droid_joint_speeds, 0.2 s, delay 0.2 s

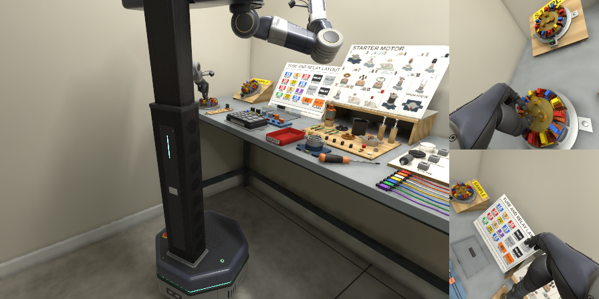R joints 73 77 -49 103 70 -98 17, 462 -373 1237, 0 0 -100, 100 0 0, 96, tips 15 -12 123, 21 106 124, 4 106 125, -13 107 122, -28 104 102. L joints -21 3 31 103 -3 -65 3, 482 263 922, 6 1 -100, -97 -22 -6, 3, tips 18 -34 124, 16 -59 125, 7 -45 63, -10 -43 56, -22 -42 51. Torso joints 701. Base. Camera -860 -659 1267, 79 46 -40, 50 -87 -1

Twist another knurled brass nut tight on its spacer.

[0.00, 0.00, 0.00, 0.00, 0.00, 0.00, 0.00, 0.00, 0.000, 0.000, 0.000, 0.000, 0.000, 0.000, 0.000, 0.000, 0.000, 0.000, 0.000, 0.000, 0.000, 0.000, 0.000, 0.15, 0.07, 0.08, -0.05, 0.43, -0.10, -0.72, 1.00, -0.007, 0.029, 0.017, -0.006, -0.031, 0.016, 0.000, 0.000, 0.000, 0.000, 0.000, 0.000, 0.000, 0.000, 0.000, 0.000, 0.000, 0.000, 0.00]
